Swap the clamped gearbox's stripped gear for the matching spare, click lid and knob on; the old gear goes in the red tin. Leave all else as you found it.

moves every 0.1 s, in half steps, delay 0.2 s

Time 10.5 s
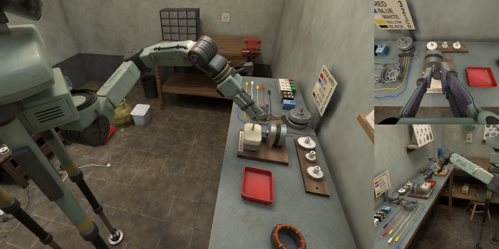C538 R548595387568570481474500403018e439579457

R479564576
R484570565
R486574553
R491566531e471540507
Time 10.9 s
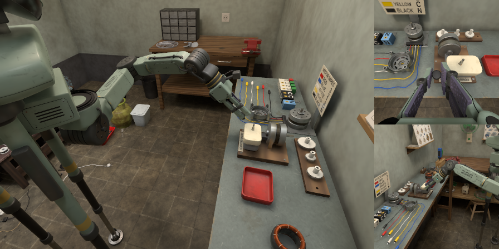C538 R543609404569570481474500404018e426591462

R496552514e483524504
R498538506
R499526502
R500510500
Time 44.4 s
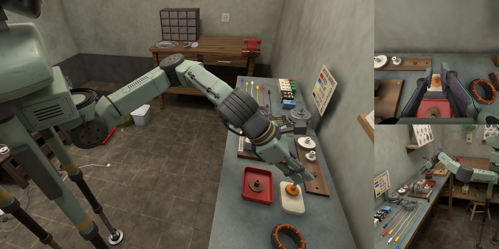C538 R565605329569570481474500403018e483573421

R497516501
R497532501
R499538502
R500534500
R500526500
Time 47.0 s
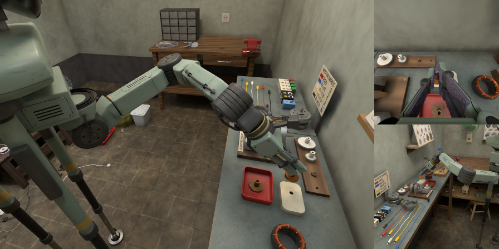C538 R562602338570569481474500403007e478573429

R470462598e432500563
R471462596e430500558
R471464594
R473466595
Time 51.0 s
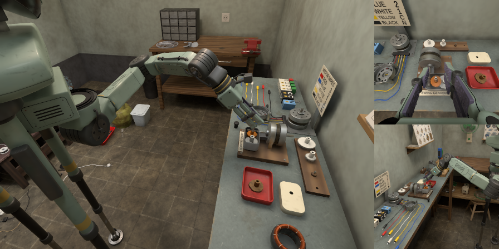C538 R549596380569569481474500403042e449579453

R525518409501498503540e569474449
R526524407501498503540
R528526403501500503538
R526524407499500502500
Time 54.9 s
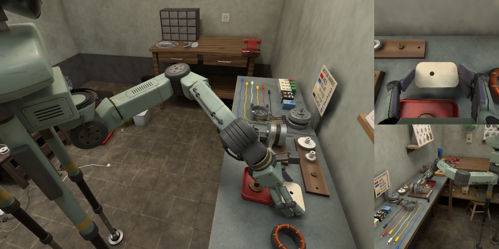C538 R564626327564574482473500404093e486581420

R499472502
R498444506
R492422525
R487420547
R478430573e452470553
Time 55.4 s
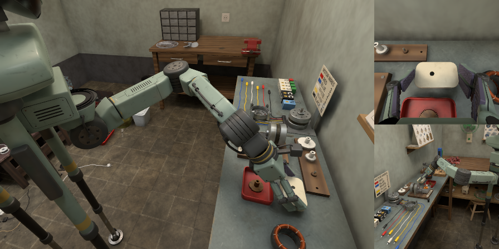C538 R563617329564574482473500404093e484577421

R474452589e440480566
R470462598
R471468596
R471468601
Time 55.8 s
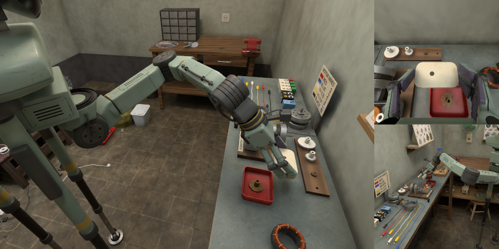C538 R558604347565574482473500404093e472573434

R471468601e428506559
R470468598e426502552
R471474596
R479506571
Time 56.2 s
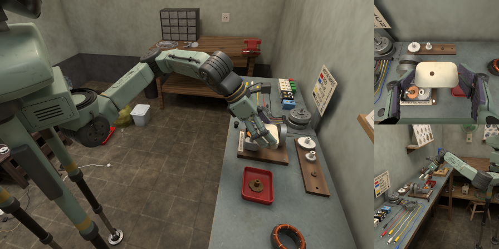C538 R552597368565574482473500404093e457574447

R487538547
R495550522
R499540508
R500532500
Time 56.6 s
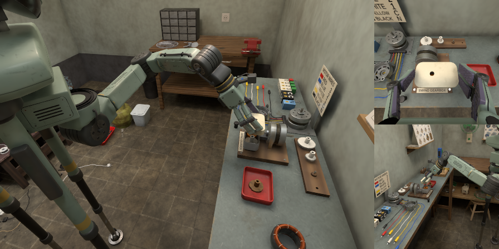C538 R548602379565574482473500404093e449581453

R500524500
hold
R498504499
hold
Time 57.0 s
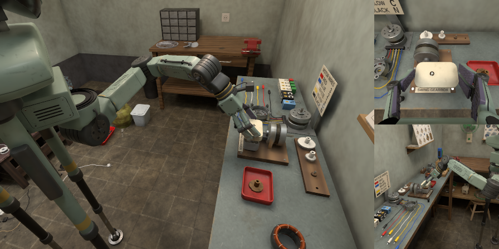C538 R548607379565574482473500404093e449583454

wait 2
R502500501
R502502501
R502506501e498494499
R500508500e495496502
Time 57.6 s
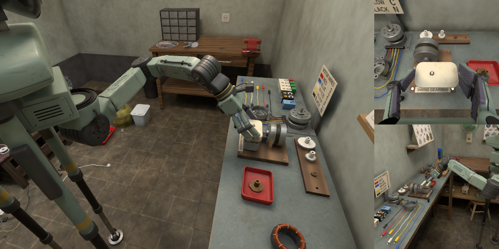C538 R548607379564574482473500404093e449584454

R500508500e500502500
R500510500
R500510500
R500510500
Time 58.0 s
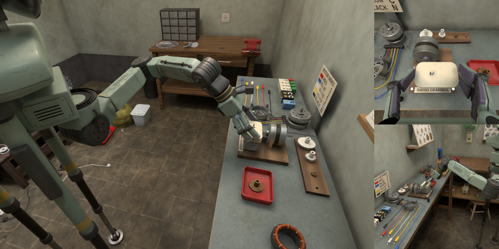C538 R548609379565574482473500404093e448584454

R500508500
hold
hold
R500508500
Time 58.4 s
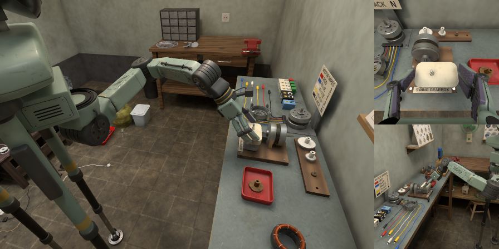C538 R548611379564574482473500404093e448585454

R500514500
R500518500
R500524500
R502526501
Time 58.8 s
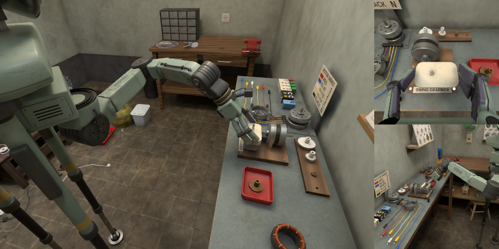C538 R548611379565574482473500404093e448585455

R502524501
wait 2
R502516501
R502510501
R502504501
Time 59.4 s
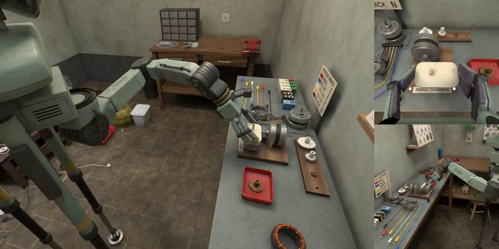C538 R548611379566573482473500404093e448586455

R502498501
hold
hold
R500500500
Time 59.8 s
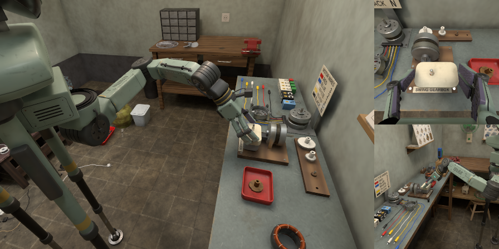C538 R548611379565574482474500404093e448586455

hold
hold
hold
R500500500500500500514
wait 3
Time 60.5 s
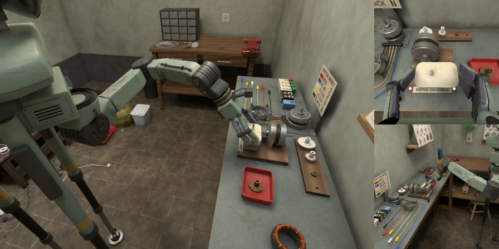C538 R548611379565574482474500404101e448586455

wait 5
R501500498
hold
hold
hold
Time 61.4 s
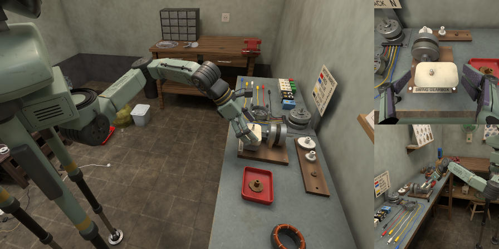C538 R548611379565574482473500404107e448585454

R499482502
R501462503
R499434508
R497422518
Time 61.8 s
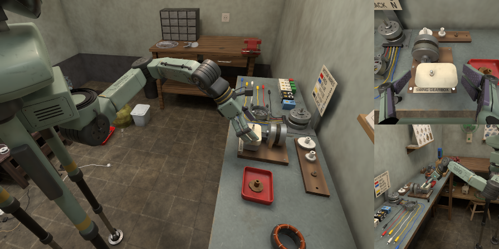C538 R548607379565574482473500404107e448584454

R489448552501500498500e464490513
R481488585500500496500e436522529
R477516605498500495500e422550537
R480530600498500495500e424556531
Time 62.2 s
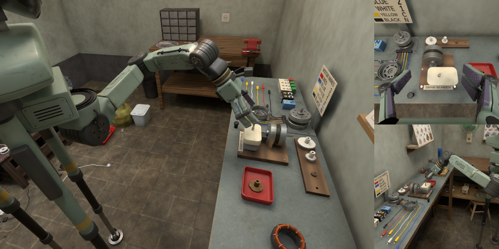C538 R546597390566573482474500404107e441582457

R482546584
R486558564499500497500
R493556536
R496546514
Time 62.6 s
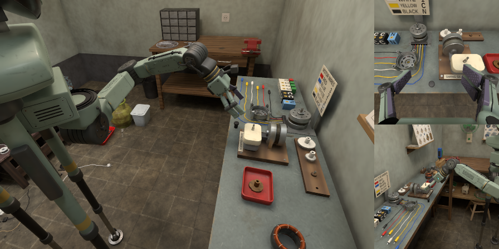C538 R542606408568571481473500404107e428595462

R500522500
R500508500
hold
hold
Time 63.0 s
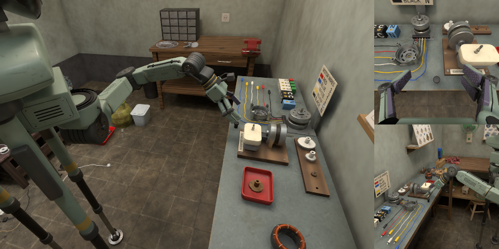C538 R542612410568571481473500404107e425599462

hold
R501510498500500500460
R501520498500500500460
R500526500500500500460e493506501
R500524500502500501460e493502501
R498524499500500500460
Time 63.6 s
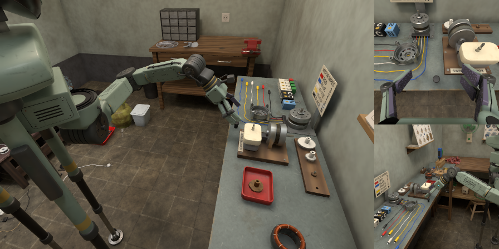C538 R542615410568571481473500404097e425601463

R498524499500500500460
R500528500500500500460
R500524500500500500468
R500520500
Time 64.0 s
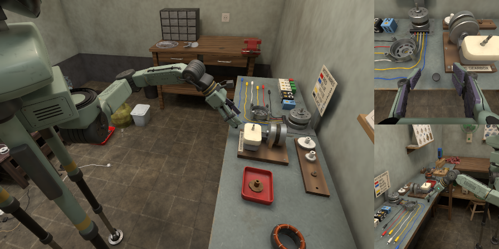C538 R542620410568571481473500404061e424603463

R499516502
R500510500
hold
hold
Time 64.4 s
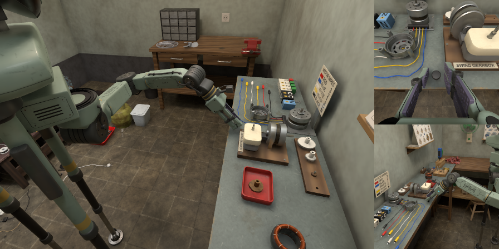C538 R542624410568571481473500404034e423606462

hold
R500500500500500500466
hold
hold
hold
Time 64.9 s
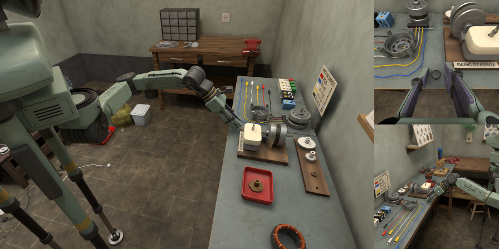C538 R542625410568571481473500404031e423606462

hold
hold
hold
hold
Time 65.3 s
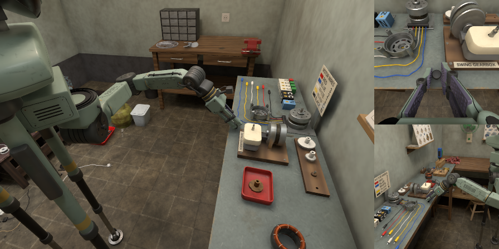C538 R542625410568571481473500404019e423606462

hold
hold
R500476500
R502450494
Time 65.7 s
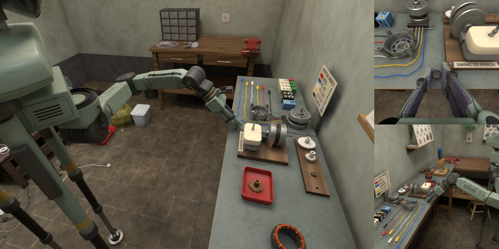C538 R542625410568571481473500404018e423606462

R507428479
R510420461
R515426443e548434488
R519432430
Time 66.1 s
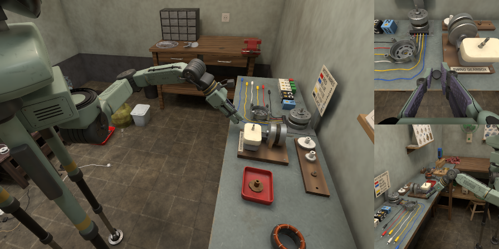C538 R543613407568571481473500404018e429598462

R521436424
R519442423
R519456430
R516476442
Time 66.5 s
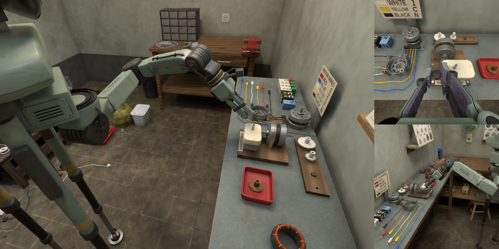C538 R546599392568571481473500404018e441585457

R510504465e522486488
R503524488
R499522497
hold
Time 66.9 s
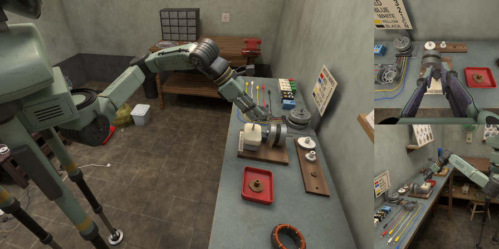C538 R549596381568571482474500404018e447581454

hold
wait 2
R501500503
R500502504
R500506504
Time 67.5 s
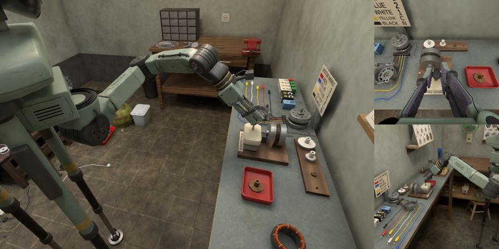C538 R549598381568571481473500404018e447582454

R500508500
R500508500
R500508500
R500508500
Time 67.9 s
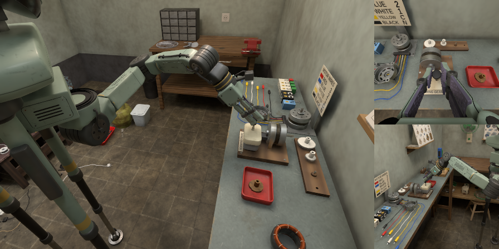C538 R549599382568571481473500404018e447583455

R500508500
R500506500
hold
hold
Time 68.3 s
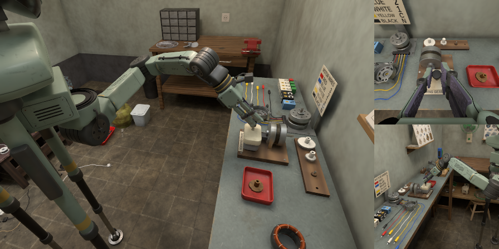C538 R549601382568571481473500404018e447584455

hold
R500506500
R500512500
R500516500
R500516500
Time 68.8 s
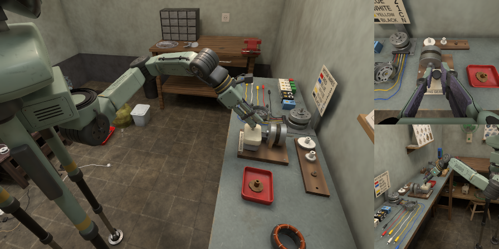C538 R549602382568571481473500404018e447585455

R500522500502498501500
R502528501
hold
hold
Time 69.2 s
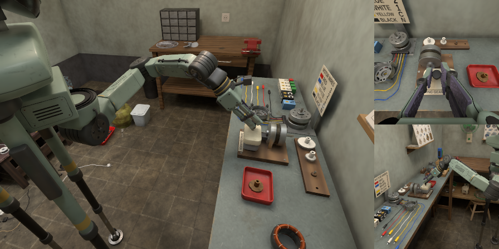C538 R549602382570569482474501403018e446586455

R502520501
R502512501
R502504501
R502498501
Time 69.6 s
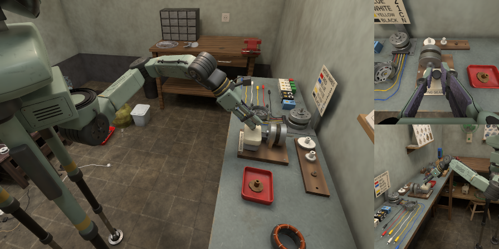C538 R549602382570569482474500403018e446585455

R502496501
hold
hold
hold
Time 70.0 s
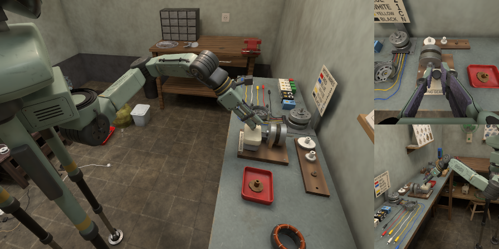C538 R549602382568571482474500403018e447585455

R499500502500500500515
hold
hold
hold
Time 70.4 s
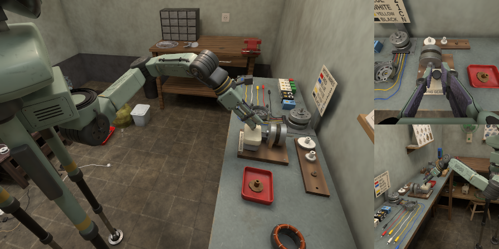C538 R549602382568571482474500403026e447585455

hold
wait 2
R498474499500500500540e496480498
R491446501500500500540
R471424507499500497540
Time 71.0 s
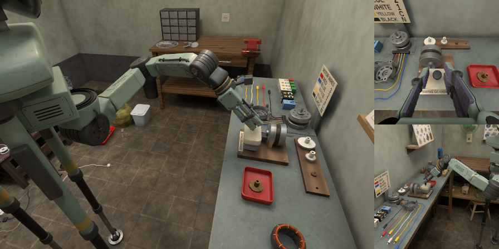C538 R549601382568571482474500403033e447583455

R453418515499500497540
R443428517499500497540
R440440514499500497537e454482511
R452458512e459484509
